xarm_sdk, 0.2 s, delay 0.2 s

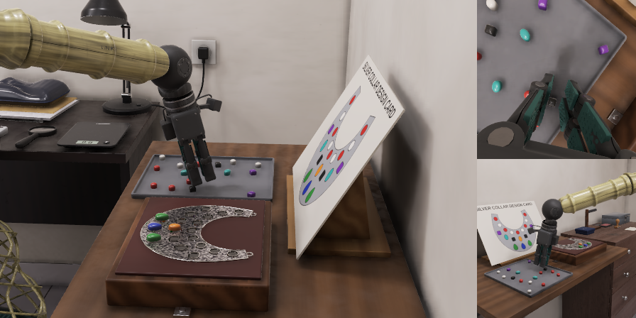R 766 -97 886, 22 12 -97, 48 -88 0, 21. Base. Camera 1123 -1292 1380, -21 91 -35, 97 23 1
arm.set_servo_cartesian([766.5, -97.0, 886.3, -179.8, -14.4, 28.5])
arm.set_gripper_position(159)
base.move(0.0, 0.0, 0.0)

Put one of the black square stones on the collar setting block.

arm.set_servo_cartesian([764.5, -97.1, 875.0, -179.8, -14.4, 28.5])
